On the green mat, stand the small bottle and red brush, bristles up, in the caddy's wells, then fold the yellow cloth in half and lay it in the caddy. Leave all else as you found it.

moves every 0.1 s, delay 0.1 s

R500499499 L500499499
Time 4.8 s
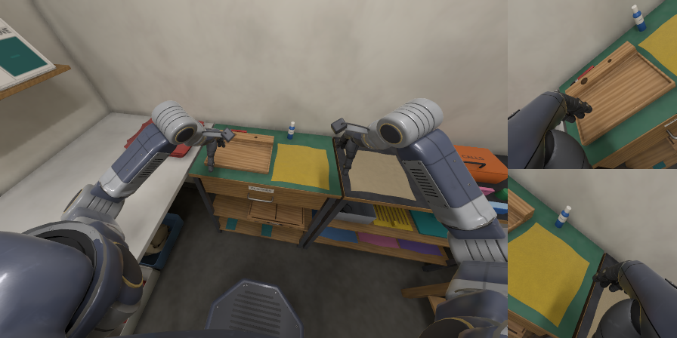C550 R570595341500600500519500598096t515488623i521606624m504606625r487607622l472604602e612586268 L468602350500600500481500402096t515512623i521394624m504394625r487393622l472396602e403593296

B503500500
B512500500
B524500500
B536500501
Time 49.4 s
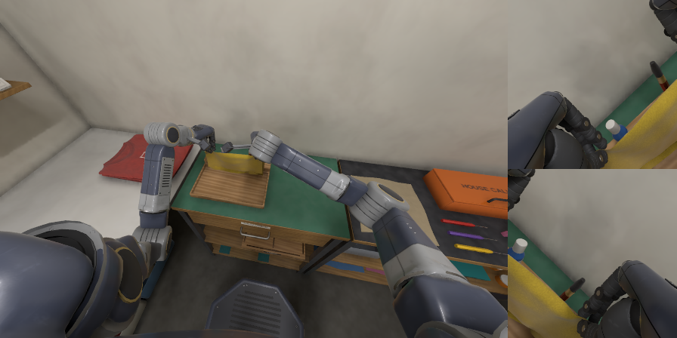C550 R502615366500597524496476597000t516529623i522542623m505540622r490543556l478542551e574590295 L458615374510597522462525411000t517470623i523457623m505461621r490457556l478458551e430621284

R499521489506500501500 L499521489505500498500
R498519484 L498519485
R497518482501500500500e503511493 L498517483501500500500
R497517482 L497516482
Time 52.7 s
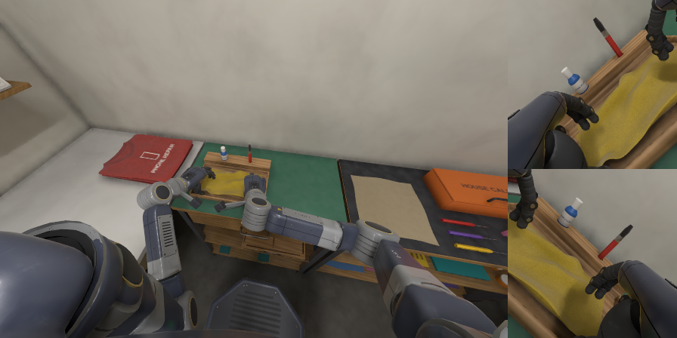C550 R496640339499595531497469595057t515511624i524580626m507584625r490541563l479539557e574610280 L452640347513595528462531413057t515488624i524416626m506417625r490460565l478461559e453632244

R500483496i500503500l500500502e500493507 L500483496
R500481495r500500502 L500480495
R500480493 L499480493t500499500
R500479491 L497479491
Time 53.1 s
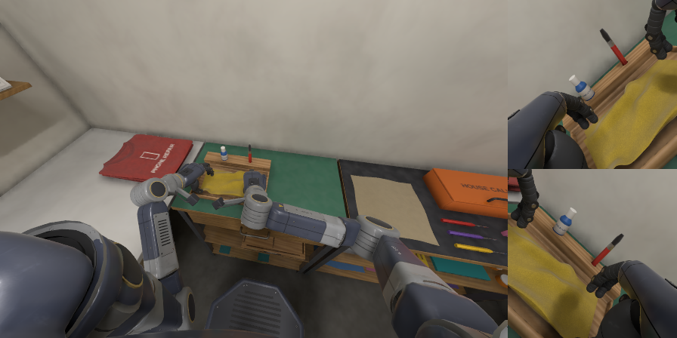C550 R496633337499595531497469595061t515509625i524584626m507585625r490541565l478539559e574608282 L452633345513595528462531413061t515492624i524416626m506415625r490460566l478461559e451633246

R502476487498500500500 L494475489498500500500
R504472483496500500500e498491508 L490472487497500501500
R506471482495500499500e498489510 L487471485495500502500
R508472481494500499500e497491509 L487472484494500502500
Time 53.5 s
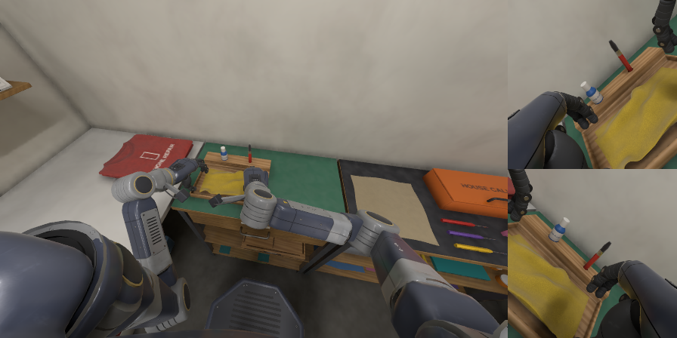C550 R497622331499596527496473596061t515509625i524584626m507585625r490541566l478539559e573606285 L449622340512596526462528412060t515491624i524416626m506415625r490460566l478461559e447633251

R507475482494500500500e496492508 L488475486494500502500
R506479485495500500500 L490479488495500502500e473493522
R505484488496500499500 L492483491496500502500
R504488491497500499500 L494488493497500502500
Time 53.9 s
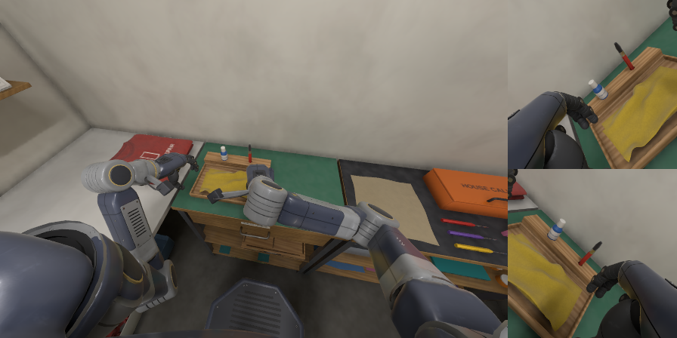C550 R500612324499598520496480598061t515509625i524584626m507585625r490541566l478539559e572602288 L444612335508598518461520410060t515491624i524416626m506415625r490460566l478461559e436630261

R502493495498500500500
L500498498
hold
hold
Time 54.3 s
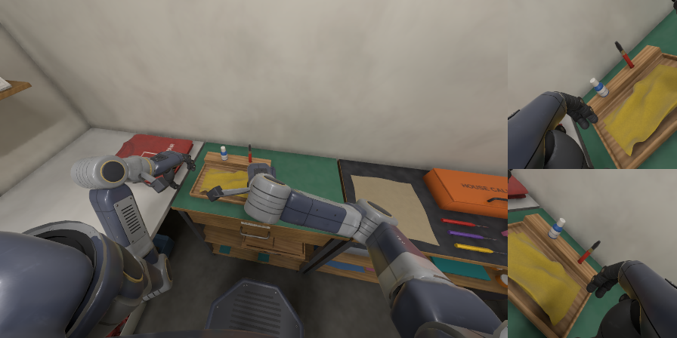C550 R501609322500598517496483598061t515509625i524584626m507585625r490541566l478539559e571600290 L442610333507598516461518410060t515491624i524416626m506415625r490460566l478461559e432629264

hold
hold
hold
hold
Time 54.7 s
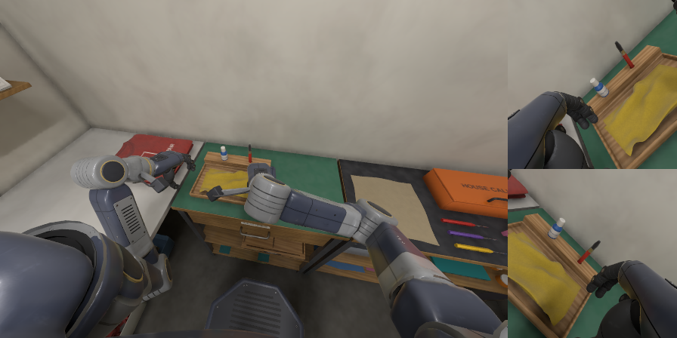C550 R501609323500598517496483598061t515509625i524584626m507585625r490541566l478539559e571600290 L442610333507598516461518410060t515491624i524416626m506415625r490460566l478461559e432629264

hold
hold
hold
hold
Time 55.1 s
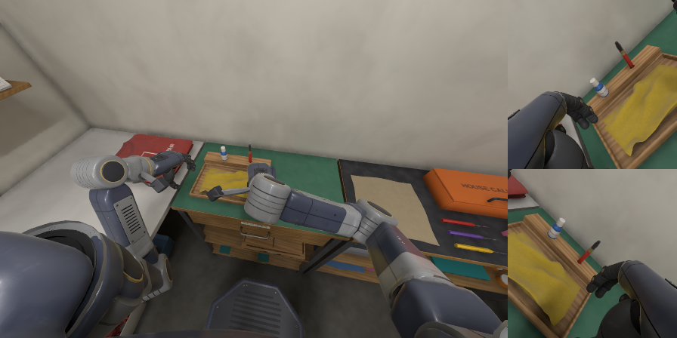C550 R501609323500598517496483598061t515509625i524584626m507585625r490541566l478539559e571600290 L442610333507598516461518410060t515491624i524416626m506415625r490460566l478461559e432629264

done
